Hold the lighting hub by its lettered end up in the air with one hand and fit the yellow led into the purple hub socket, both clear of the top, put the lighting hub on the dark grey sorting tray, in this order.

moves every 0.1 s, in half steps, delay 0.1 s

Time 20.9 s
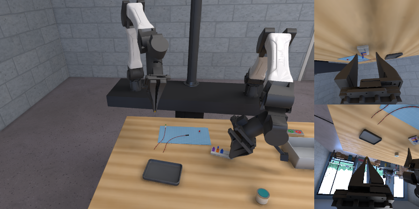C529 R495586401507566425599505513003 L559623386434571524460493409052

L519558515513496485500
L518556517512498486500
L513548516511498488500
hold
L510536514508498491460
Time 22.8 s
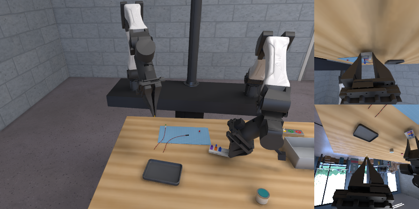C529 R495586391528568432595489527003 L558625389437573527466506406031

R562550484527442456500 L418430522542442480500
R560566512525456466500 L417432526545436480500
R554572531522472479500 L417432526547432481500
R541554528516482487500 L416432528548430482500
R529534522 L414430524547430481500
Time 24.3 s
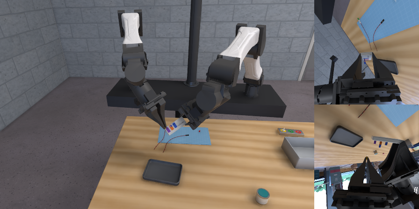C529 R504595388557567453580464547003 L517600406435572523556567451031

hold
hold
hold
hold
hold
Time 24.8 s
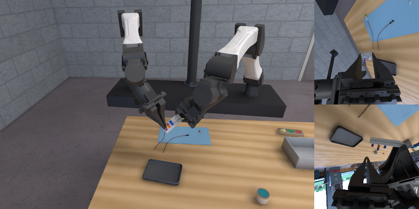C529 R504595388557567453580464547003 L515598406434572522562568461031

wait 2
R510516517506500506500 L495484497502488494500
R512512525507504514500 L494470501505482489500
R513516531507504522500 L492466504508474484500
R509520533505502528500 L489466505511470483500
R504518534504502529500 L487466505511468483500
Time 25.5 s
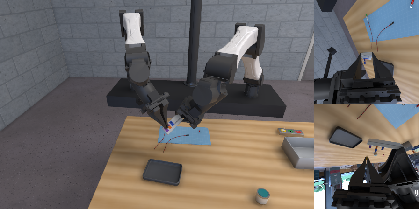C529 R506596389555570454582467547003 L515598406436574521567567468031

R498514532503504528500 L486466503510468485500
R493508524500504524500 L488464499506474487500
L491464496503480492500
hold
hold
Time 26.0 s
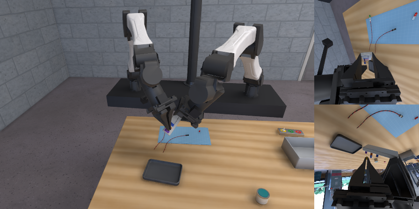C529 R508600392546577455586475546003 L514597407440578518576563482031

hold
hold
hold
hold
hold
R496488499493496503500 L499482494492500502500
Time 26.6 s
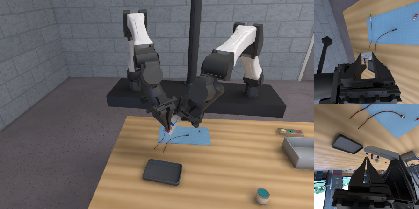C529 R507600392544577455586477545003 L514597407440578518577562485031

R498492489491494503500 L503492492491504499500
R499492487 L504494491
hold
hold
hold
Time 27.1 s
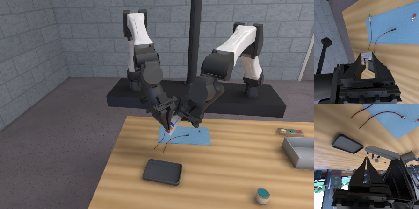C529 R507601392544577455586478546003 L514598407441579518577561483031

L500492493
hold
R501490488493498500500
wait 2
R504490491495504497500 L497486498497504505500
R506490492497508493500 L494482501499506509500
R506490492 L493482503
R504492493499508494500
hold
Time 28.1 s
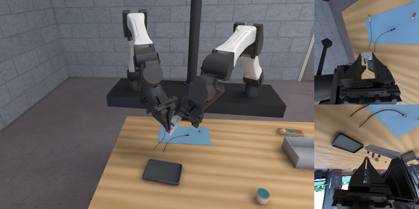C529 R507600391544577453586477545003 L514598407441579518577562482031

hold
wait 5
R500500507503502499500 L496486499498506506500
R497504515507504500500 L497488498496506507500
R496504517
L497488498
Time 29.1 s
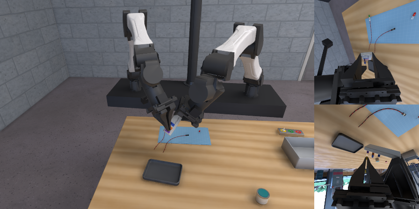C529 R508600391544577453587477544003 L514598407441578518576562481031

L497488498497504505500
R497504515507502500500
hold
hold
hold
hold
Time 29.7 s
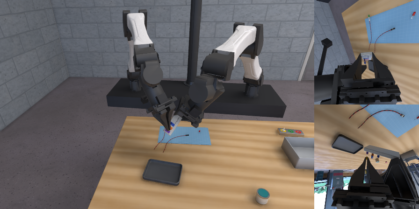C529 R507601392544577454587476543003 L514598407441578518576562481031

hold
L498490499501502503500
R496502509504500501500 L498494499502500501500
R496504509
R497506512506500502500 L499494497
R497510519509500501500 L498492492498498503500
R494516527513500502500 L497490486495498504500
R494520534517500504500 L497488479492498504500
R492526540521500505500 L497486476491496506500
R492526540 L498486474
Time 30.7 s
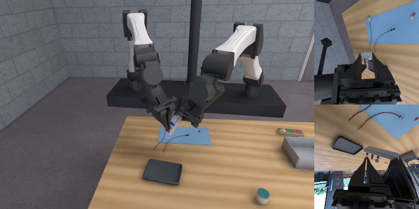C529 R507601393544578456587476543003 L515598407441578518576562481031

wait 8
R496524538518496502500 L500480471494492508500
R497524539518492502500 L502472465498488511500
R497530547519490503500 L504468459498486513500
R497534554522488503500 L505464453497484515500
R496534555
L501468455
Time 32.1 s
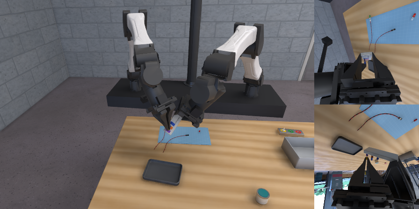C529 R507601393545578457586475545003 L515597406440577518576563484031

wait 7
R497512519509498501500 L500486486497496505500
R502490489494500498500 L499498509504500501500
R503480478488500497500 L499502516508502498500
R505474472486500495500 L500504522509502497500
R506474470 L500504522
hold
hold
hold
hold
hold
hold
R504486483492500497500 L502500508506500499500
R500496493498500499510 L500496500502500501500
R499498494498500499509 L501494498
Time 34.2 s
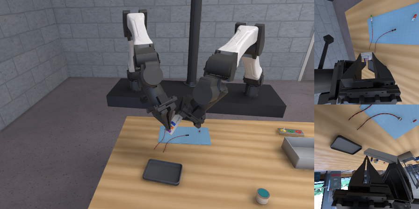C529 R507601393546578456585476546003 L515596407439576520575564486031

R499498497500500500500
L498494499
L497494501
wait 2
R494476494497500498500
R488458492494498498500
R482442495492498497500
R474426499 L497494498499502502500
R461402507 L496498488491508503500
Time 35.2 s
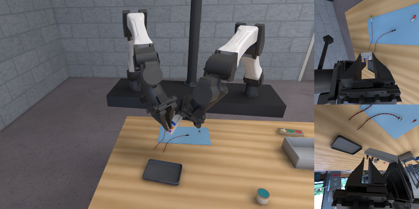C529 R507600393545578457586476546012 L515596406439577520576564487031

R452380518 L497504476479516503500
R448372523 L498510457463526504500
R452378525 L500520442449536504500
R466406525 L505536431440544503500
L512544426434550501500
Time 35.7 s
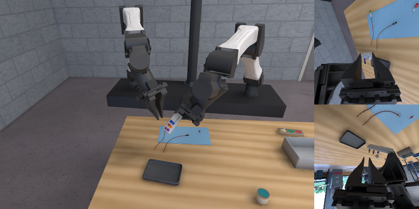C529 R499587394545576454586477545012 L514594403437576515572564474031

L511546420430552501500
L508544414427554501500
L505540407424554502500
L504536401421554502500
L504534399420554504500
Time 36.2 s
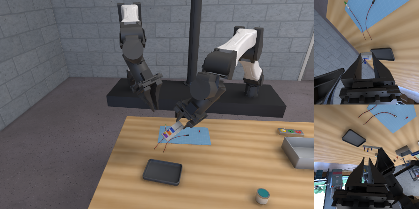C529 R496583396545577455586476546012 L516599393439579506559550437031

L503532396420552504500
L505536397423552503500
L506546402427550501500
L501574421439546497500
L489596437452542496500
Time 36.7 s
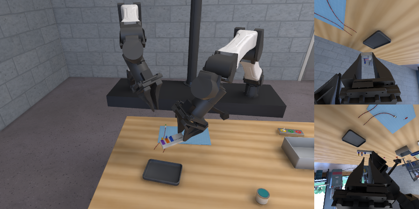C529 R496583396545577455586476546012 L516602380436576492536520409031

L480600458465532495500
R502474501 L480598477477524494500
L487582491
hold
hold
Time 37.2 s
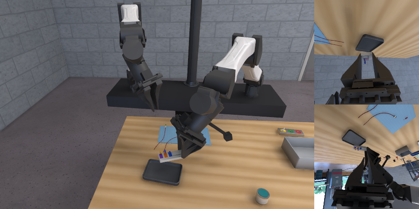C529 R496583396545577455586476546012 L514613373435575488519502402031

hold
hold
L497526501
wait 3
L473522494498508503500
L450522488496512509500
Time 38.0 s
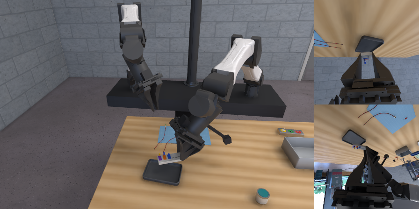C529 R496583396545577455586476546012 L513614373434574488518499402031

L436540488498516511500
L431556495502516508500
L440562500502516508500
L452566504501514506500
L475572515504512501500
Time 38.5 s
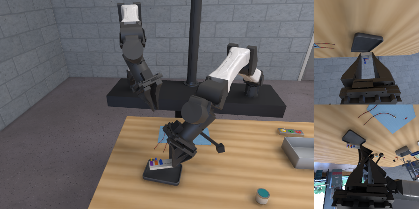C529 R496583396545577455586476546012 L505617369430571488514497401031

L491574520506508499500
L496562517506506499500
L495554514
hold
L493538510
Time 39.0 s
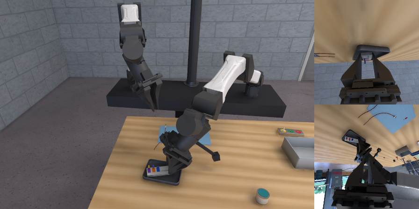C529 R496583396545577455586476546012 L503626370431572491512499401031

hold
hold
hold
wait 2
L495538514504506501513
hold
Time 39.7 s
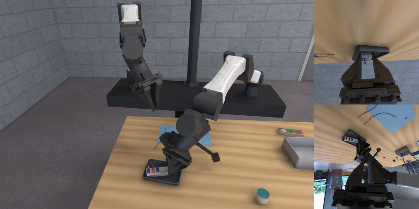C529 R496583396545577455586476546012 L503626370430571491512499401033

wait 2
L497514512503506499500
L493470507501504503500
L494438501497504505500
L505420496498502506500
L520406499499502504500
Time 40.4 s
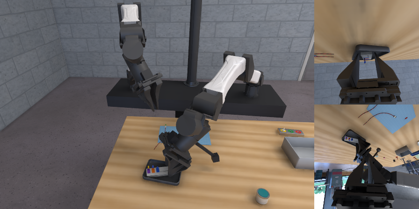C529 R496583396545577455586476546012 L503626370430571491512499401044

L539392510501502503500
L556372521501502503500
L571354527
L576356527499502504500
L568372524
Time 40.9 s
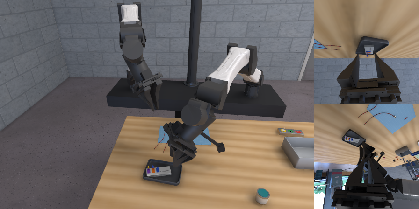C529 R496583396545577455586476546012 L509615372432572492512501401044

L552404523
hold
hold
hold
hold
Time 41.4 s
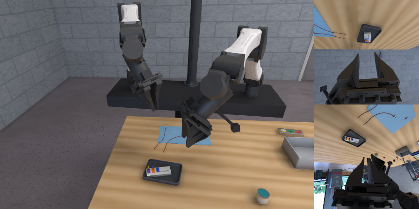C529 R496583396545577455586476546012 L517599373430571490513499401044

L507488514
L507486512
hold
hold
hold
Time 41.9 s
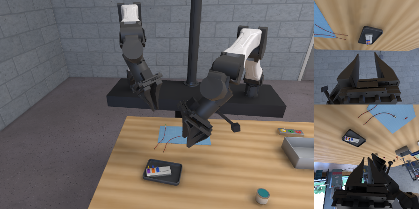C529 R496583396545577455586476546012 L518600374431572491513500401044

hold
hold
hold
hold
hold
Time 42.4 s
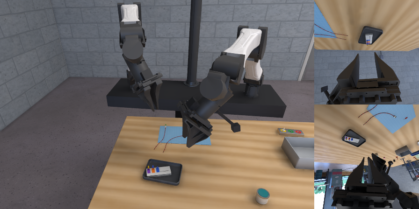C529 R496583396545577455586476546012 L518600374431572491513500401044

done
